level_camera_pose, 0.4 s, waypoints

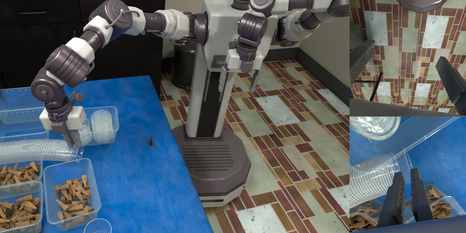R -245 667 606, 16 99 -1, 99 -16 -6, 12. L 266 586 853, 0 100 0, 100 0 9, 104. Camera 723, 5 65 76, 100 -8 0
R439667402516599499599484494012 L567646463500600500600500509104

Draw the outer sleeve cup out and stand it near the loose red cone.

R436667402513599499599486494027
